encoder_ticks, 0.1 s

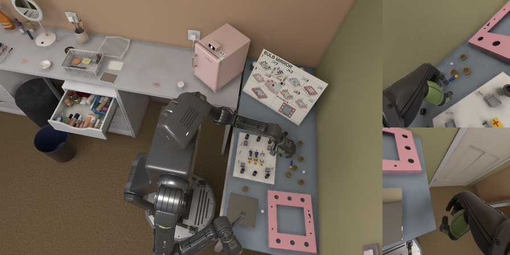R joints -4 38 -13 137 13 -108 73, 322 -276 88, -12 16 -98, 72 -66 -20, 6, tips 18 32 106, 18 62 108, 7 43 74, -10 40 66, -21 39 60. L joints 25 23 -20 96 21 -74 15, 555 217 82, 3 0 -100, -99 10 -3, 10, tips 15 -29 124, 15 -64 125, 6 -43 75, -10 -41 66, -21 -39 59. Torso joints 443. Base. Camera 170 -456 1441, -9 48 -87, 98 19 0
1998,2478,1899,3607,2199,822,2876,6,18,32,106,18,62,108,7,43,74,-10,40,66,-21,39,60,2335,2313,1824,3139,2283,1209,2223,10,15,-29,124,15,-64,125,6,-43,75,-10,-41,66,-21,-39,59,443,0,0,2048

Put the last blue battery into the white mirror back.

1997,2478,1900,3607,2200,822,2876,6,18,32,106,18,61,108,7,43,74,-10,40,65,-21,39,59,2414,2285,1809,3004,2300,1261,2175,10,15,-29,124,15,-64,125,6,-43,75,-10,-41,66,-21,-39,59,443,0,0,2048
